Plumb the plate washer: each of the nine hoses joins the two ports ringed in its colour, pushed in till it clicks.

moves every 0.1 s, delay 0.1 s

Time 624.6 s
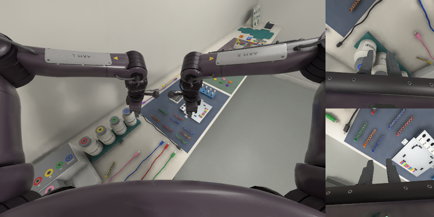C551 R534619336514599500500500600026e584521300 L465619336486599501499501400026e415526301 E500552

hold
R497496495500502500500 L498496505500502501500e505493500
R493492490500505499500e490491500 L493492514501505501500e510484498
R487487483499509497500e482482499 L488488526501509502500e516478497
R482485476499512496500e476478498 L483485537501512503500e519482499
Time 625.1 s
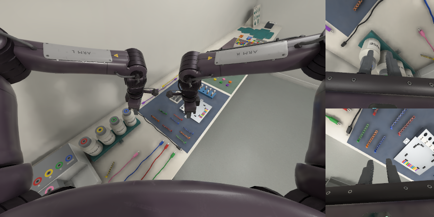C551 R532617333515599499506500600026e582519300 L463617340485599502494501400026e416522301 E500552

R478487473498515496500e472479497 L481486545502515504500e519491502
R478490471498516496500e472485499 L479490548502516504500e520499506
R478494471498516495500e472489500 L480494549502516505500e520506509
R479498472498516495500e473494502 L481498546502516505500
R484503477498517495500 L485503536502517505500
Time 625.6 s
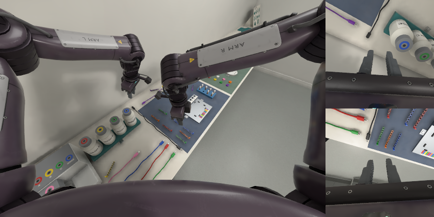C551 R521612318522597491534501594026e568509299 L452612366479597509466502406026e426517302 E500552

R489508484498517495500 L490508525503517506500
R495520490498515496500 L495520512503515506500e503518508
R500533495498512496500 L499533503502512505500e496527509
R501544498498510496500 L500545500502510503500e495534510
R500550498499509497500 L500551500502509503500e497538509
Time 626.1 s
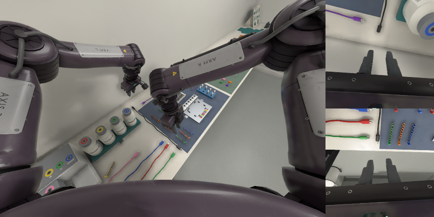C551 R517623313526594480558500581026e559516304 L448623376473594519442500419026e429525306 E500552

R500551498499507498500 L500551499502508502500e497541508
R501547498499506498500 L500546499502506502500e498542506
R501535498499505499500 L500534499502505502500e498535503
R501521498500503500500 L500521498e498526501
R501510498500502500500e499511502 L501509498501502500500
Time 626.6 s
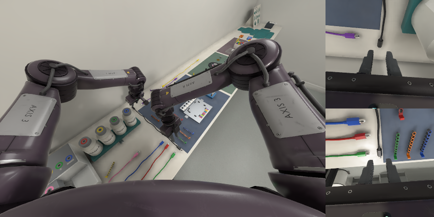C551 R517646312528593475567500574026e552534309 L448646376472593525433500426026e426545308 E500552

Re500506501
L501499499500500500500
hold
hold
R503504497 L498503500
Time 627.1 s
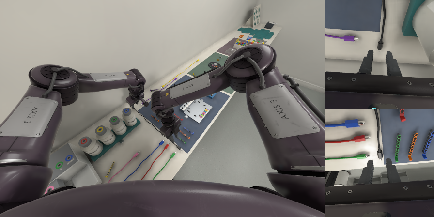C551 R517649312527593474569500573026e552536310 L448648377473593526431500427026e425548309 E500552

R506509494 L495509502500501500500
R509516491 L492516505500502500500
R512522489 L490521508500503500500
R512524489 L490523508e505523499
R510522490e507520502 L491522506501502500500
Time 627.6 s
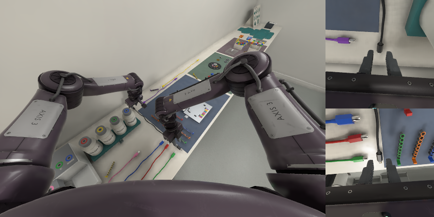C551 R521657308527593474569500573026e554540311 L444657380473593526429499429026e426552309 E500552

R507519493e507522502 L493519503
R504516495 L497515502
R502512497 L499511500
R502507498 L499507500500500500500
R501505498
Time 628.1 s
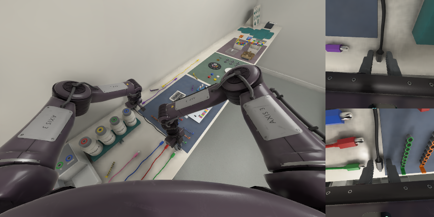C551 R523665306527593474569500573026e556549311 L441666382474593527428500430026e428561308 E500552

hold
hold
R501505498499500501482 L500502499500500500482
hold
hold
hold
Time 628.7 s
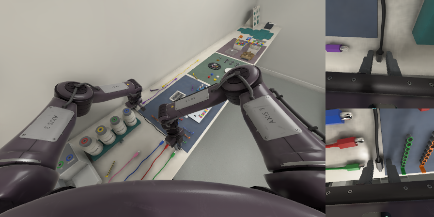C551 R523666307528593475569499573026e556550312 L441666383474593527428500430024e429561309 E500552

hold
hold
R498505495499499501500
hold
hold
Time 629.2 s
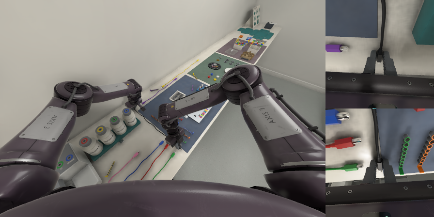C551 R524666307528593476568498573014e556549312 L441666383474593527428500430014e429561309 E500552

hold
R498499496 L501497498
R498492496499500502500 L502490497499500499500
R498477499503501503500 L504476494497499496500
R497465501506502505500 L507464491496498492500
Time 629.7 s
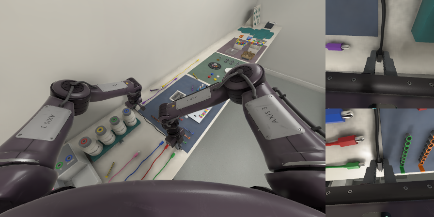C551 R523663306527593475568500573014e557548311 L442663381475593526428500430015e428560308 E500552

R497460502509502507500 L509458489495497488500
R497461504511502507500 L509460489494496485500
R497465505511503506500e522474492 L508465490496495484500
R498469506511503505500e519476491 L507469492498494483500
R499471506511503505500e518480490 L507472493499494482500
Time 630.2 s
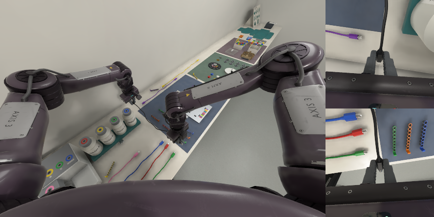C551 R521643309514599492572495569014e571534308 L446643377498598518435512425015e414549305 E500552

R502473505511503505500e519482489 L507473495500493482500
R505474506511503504500 L508473496501492483500
R507476508511504504500 L509474498501492483500
R508477510511504504500 L510476499501492483500
R508478511511504504500 L511478500500491484500
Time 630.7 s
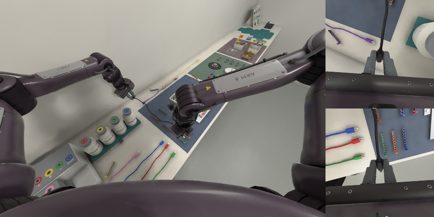C551 R523628313506599513577487563014e582524302 L450628376527594521454532417015e399547297 E500552

R508479512511505504500 L511479501500490484500
R508479514510505505500 L511479501500489484500
R508480516510505505500 L511480501500489484500e488504491
R508481517511505504500 L511481501499489485500
R508482518511505504500 L512481502499488486500
